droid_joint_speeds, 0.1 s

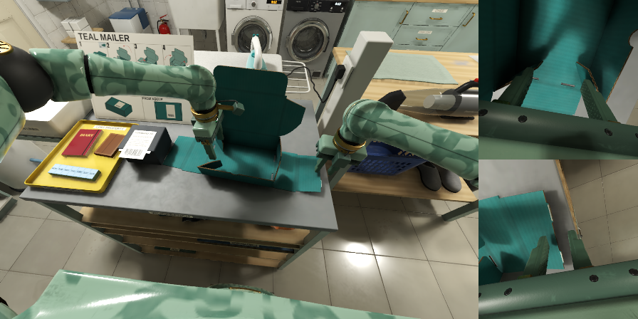R joints 72 44 -81 96 104 -96 86, 484 -216 38, 1 7 -100, -10 -99 -8, 30. L joints 98 28 -111 87 119 -77 -18, 510 122 75, -1 -11 -99, -99 11 0, 72. Torso joints 358. Base. Head 6 53. Camera 130 7 526, 60 7 -80, 11 -99 0

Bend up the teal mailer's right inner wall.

[-0.09, -0.10, 0.00, -0.12, -0.12, 0.10, -0.06, 0.73, 0.01, -0.04, 0.00, -0.02, 0.01, -0.02, 0.03, 0.35, 0.001, 0.000, 0.000, 0.00, 0.00, 0.00]
